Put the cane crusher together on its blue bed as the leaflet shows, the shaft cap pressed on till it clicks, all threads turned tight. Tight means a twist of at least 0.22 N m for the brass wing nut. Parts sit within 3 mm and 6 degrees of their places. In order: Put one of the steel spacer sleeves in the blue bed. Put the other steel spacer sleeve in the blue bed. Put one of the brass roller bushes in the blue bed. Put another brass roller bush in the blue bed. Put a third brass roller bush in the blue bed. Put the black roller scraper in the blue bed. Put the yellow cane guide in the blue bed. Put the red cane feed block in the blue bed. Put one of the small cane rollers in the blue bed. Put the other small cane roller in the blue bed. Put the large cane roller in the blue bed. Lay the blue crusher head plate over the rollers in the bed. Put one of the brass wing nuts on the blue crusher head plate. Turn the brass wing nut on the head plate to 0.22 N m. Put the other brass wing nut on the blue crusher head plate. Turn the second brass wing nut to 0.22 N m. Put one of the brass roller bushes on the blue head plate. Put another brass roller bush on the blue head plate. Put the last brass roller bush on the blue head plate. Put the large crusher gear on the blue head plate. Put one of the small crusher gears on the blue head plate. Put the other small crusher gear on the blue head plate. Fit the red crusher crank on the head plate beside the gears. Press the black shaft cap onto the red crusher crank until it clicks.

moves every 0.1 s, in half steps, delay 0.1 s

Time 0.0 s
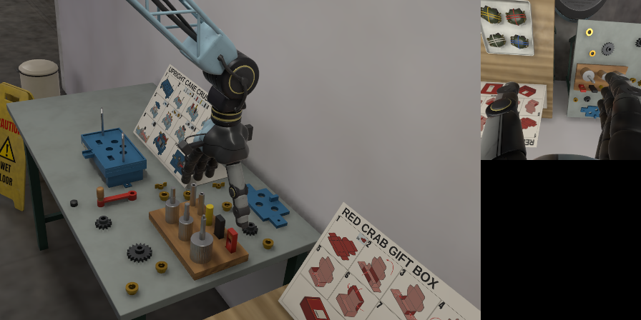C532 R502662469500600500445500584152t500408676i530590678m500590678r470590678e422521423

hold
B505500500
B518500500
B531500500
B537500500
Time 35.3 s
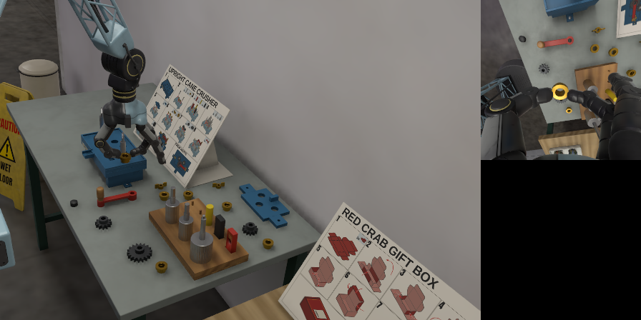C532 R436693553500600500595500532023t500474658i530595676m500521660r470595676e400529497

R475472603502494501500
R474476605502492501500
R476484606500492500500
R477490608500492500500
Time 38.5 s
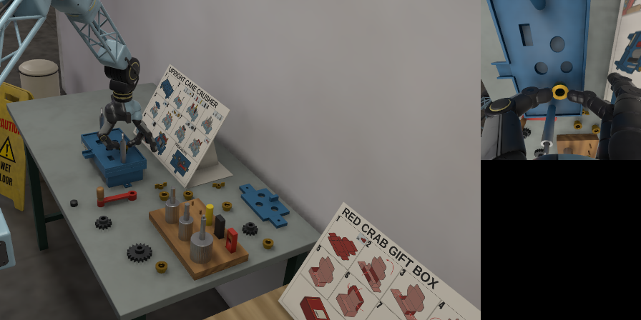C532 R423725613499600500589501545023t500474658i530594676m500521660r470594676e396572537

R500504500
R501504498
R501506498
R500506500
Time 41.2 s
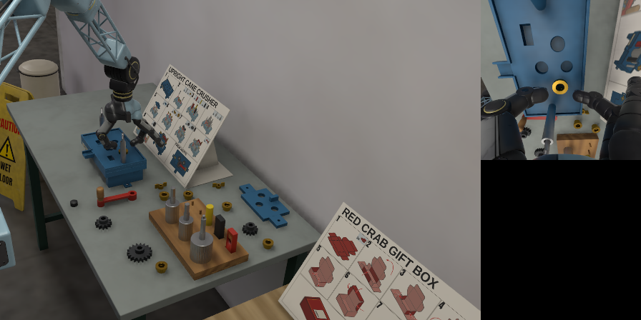C532 R422722613500600500589500545042t500466658i530622660m500531660r470620661e396571536

R513390468500516500500
R520400447500526500500t500501500
R527420426500538500500r500501499
R536440410497546501500i500501500
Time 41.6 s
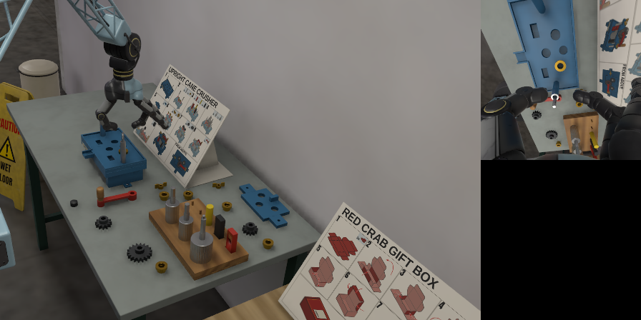C532 R425701605500600501595500532042t500466658i530624657m500531660r470624658e394556527

R540462399497552501500
R543480393497554501500
R542496391499556502500
R544506392499556502500
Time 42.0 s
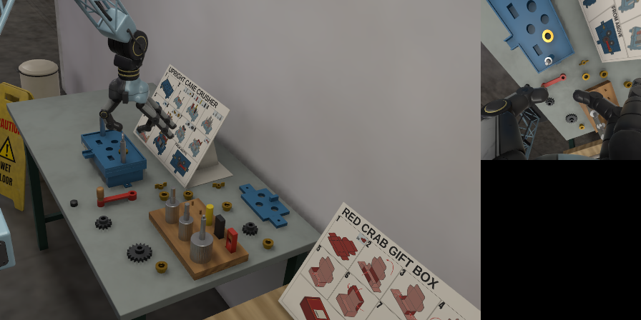C532 R434694584500600501600500496042t500466658i530625657m500531660r470624657e393543516

R545516390498556499500
R544522392498556499500
R540528394498554499500
R542530395500554500500
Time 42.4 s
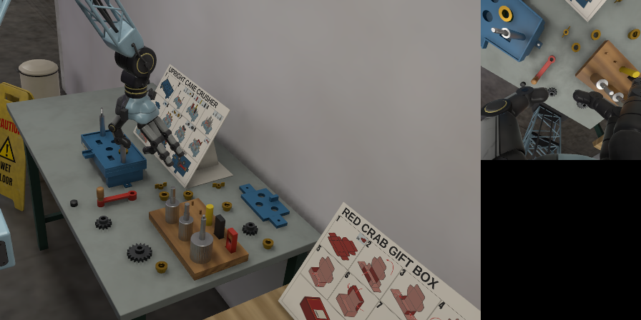C532 R443698562500600501590500457042t500466658i530625657m500531660r470624657e395537509

R542536395500554500500
R541540397499552502500
R540544399497550501500
R540546399498550499500
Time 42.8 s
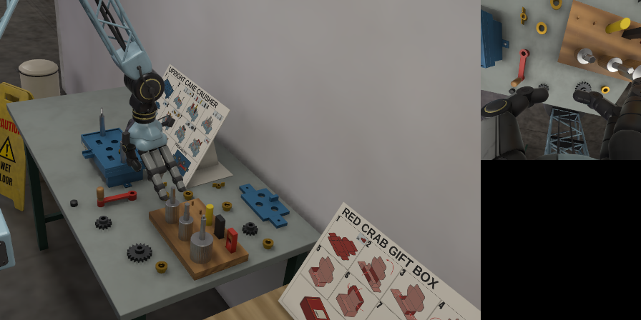C532 R451706541500600501568501426042t500466658i530625657m500531660r470624657e402536506

R537550399498550499500
R538554402500550500500
R539560405500550500500
R538562407500548500500
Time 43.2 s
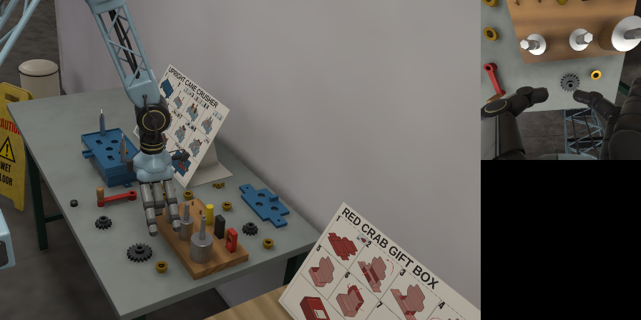C532 R459716521500600500537501407042t500466658i530625657m500531660r470624657e414540505

R534566409500546500500e592540482
R535570416500542500500e589546483
R527572430498536499500
R521566445498528499500
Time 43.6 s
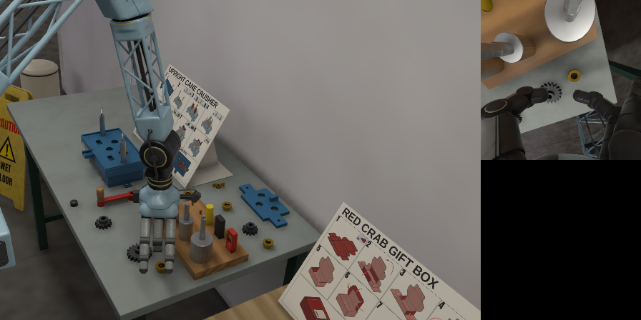C532 R467730503500600500506500400042t500466658i530625657m500531660r470624657e433548501

R512554466501516498500
R508540482501508498500
R504522493
hold
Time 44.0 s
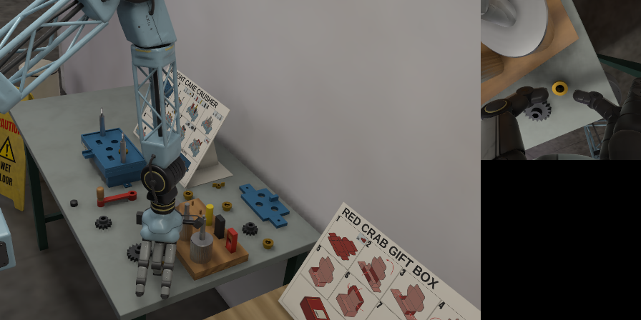C532 R469741497500600500494500400042t500466658i530625657m500531660r470624657e449557495

hold
hold
R500512500t500503500m500498500
R497524501501502503500t500502499m500498499
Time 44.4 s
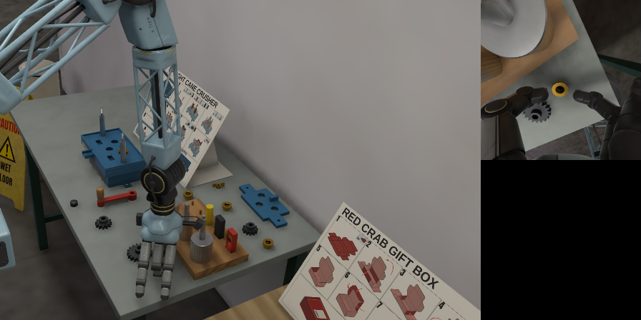C532 R469741497501600500495500400042t500466658i530625657m500531660r470624657e451557494

R500520500t500505498i500498502m500493497r500496503
R502506501500500500500t500502500i500499500m500498500r500501500
Rt500503499i500499501m500496499r500499501
R498500499t500499501i500501499m500501502r500502499
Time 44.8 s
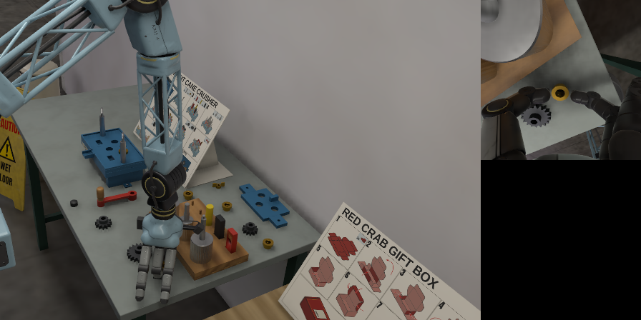C532 R469744497500600500494500400034t500470657i530623659m500527659r470624658e454560493

Rt500500501m500499501
Rt500503501m500497501
Rt500507500m500493500
Rt500510500m500495500
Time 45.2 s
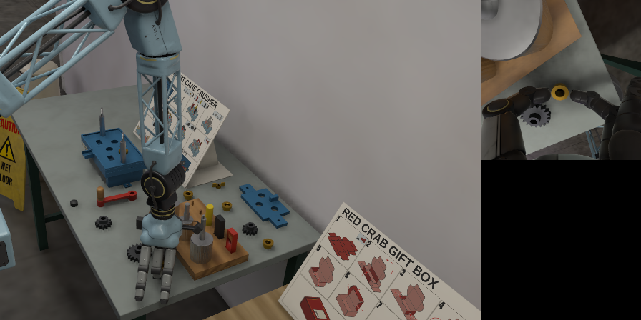C532 R469744497500600500494500400031t500471658i530623659m500525660r470625657e454560493

R500500500t500504500m500495500
Rt500499499m500497499
Rt500500498i500499500m500494497r500498502
Ri500498502r500496503
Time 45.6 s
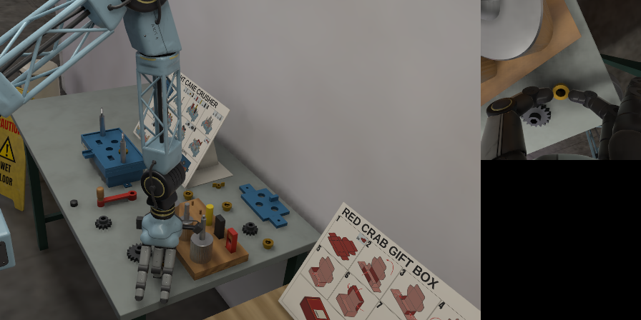C532 R469744497500600500494500400025t500475658i530623659m500522660r470625657e453560493

Rt500503498i500497502m500495498r500495504
Ri500499500r500496503
Ri500499500m500494498r500493505
Rt500504498i500501499m500493498r500492506
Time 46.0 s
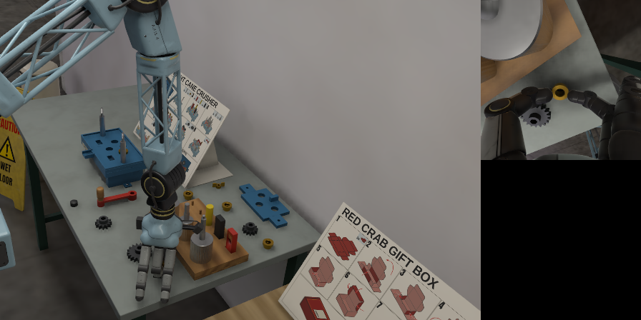C532 R469744497500600500494500400024t500474658i530615665m500521659r470619661e454560493

Rt500505498i500502499r500492506
R500500500i500502499m500492497r500492505
R499488502t500506498i500501499m500491497r500493504
R497470505500498500500t500507497i500499501m500490496r500494504
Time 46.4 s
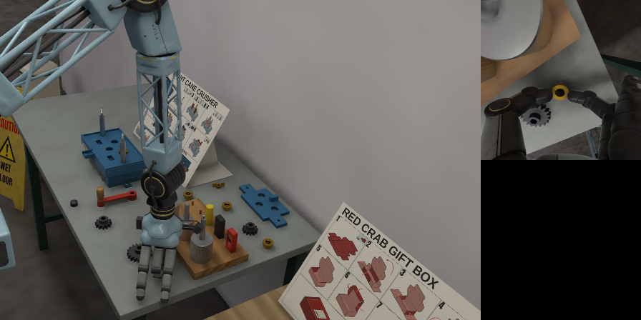C532 R469744497500600500494500400024t500474658i530615666m500521660r470609668e453560493

R491444520501490498500i500498501m500489496r500495503e437454522
R484426537500484500500t500508496m500488494r500495503e413440530
R476418555500476500500t500509496i500499501m500487494r500494503e400438532
R468422569498468499500i500494504m500486494r500495503e393444532
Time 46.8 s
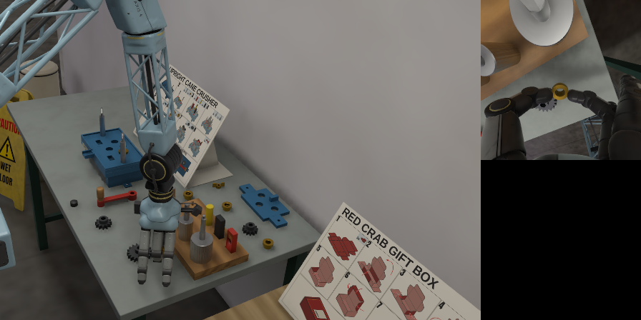C532 R467732502500600501502501400024t500474658i530611668m500521660r470603672e443552497

R465428579498464499500i500493505m500485493r500495503
R464436581499462502500i500495503r500495502
R465442584499462502500
R465446584500462500500
